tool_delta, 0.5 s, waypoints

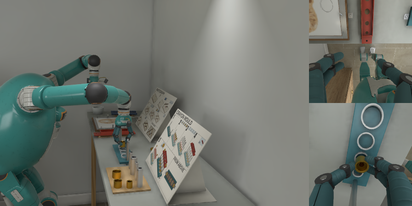R -144 514 1541, 0 100 0, -85 0 -52, 17, tips 0 -17 144, 12 17 146, -12 18 146. L -351 354 1825, 0 100 -1, 21 -1 -98, 70, tips 0 44 146, 12 -43 147, -12 -43 147. Camera 1392, 1 19 98, 100 -4 0

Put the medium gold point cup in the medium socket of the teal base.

R499500506500500500486t500526487i500479491m500478491 L500501500501501500500t500500500i500500500m500500500
